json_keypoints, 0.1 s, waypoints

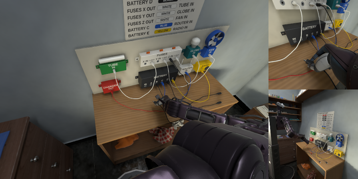R 345 -396 894, 50 25 -83, 28 -95 -12, 2, tips 13 28 104, 13 48 106, 6 38 53, -8 35 48, -18 34 43. Base. Head -37 50. Camera 110 -50 1499, 51 -38 -77, -60 -80 0
{"arm": {"points": [285.0, -425.7, 993.8, 342.1, -385.0, 895.7, 348.2, -406.2, 893.0], "thumb": [13.0, 28.2, 104.5], "index": [13.2, 48.4, 105.8], "middle": [5.6, 37.6, 53.3], "ring": [-8.2, 35.4, 47.6], "little": [-18.1, 34.3, 43.3]}, "base": [0.0, 0.0, 0.000], "head": [-0.648, 0.880]}

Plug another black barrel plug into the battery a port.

{"arm": {"points": [309.6, -449.0, 983.9, 376.0, -424.6, 886.5, 375.4, -444.3, 883.2], "thumb": [13.7, 36.2, 102.1], "index": [14.3, 41.7, 103.7], "middle": [5.6, 37.6, 54.8], "ring": [-8.3, 34.4, 48.6], "little": [-17.8, 34.3, 43.4]}, "base": [0.1, 0.0, 0.000], "head": [-0.638, 0.875]}
